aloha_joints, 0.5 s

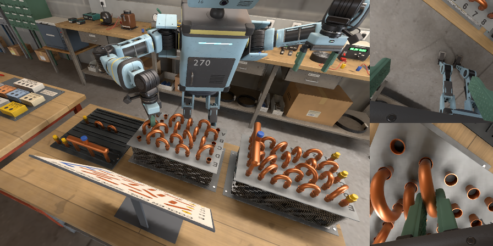R joints 94 57 -77 108 -97 93 -64, 461 -302 189, 0 0 -100, -92 -40 0, 14. L joints 142 60 -95 104 114 -110 48, 409 331 440, 0 0 -100, 0 -100 0, 110. Torso joints 473. Base. Camera 1027 -199 705, -74 6 -67, 4 100 5
[2.483, 1.043, -1.656, 1.820, 1.988, -1.917, 0.838, 1.00, 1.634, 1.000, -1.344, 1.880, -1.688, 1.626, -1.120, 0.13, 0.473, 0.000, 0.000, 0.000]

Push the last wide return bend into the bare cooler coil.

[2.482, 1.041, -1.657, 1.818, 1.988, -1.917, 0.837, 1.00, 1.614, 0.999, -1.350, 1.875, -1.704, 1.605, -1.126, 0.00, 0.473, 0.000, 0.000, 0.000]
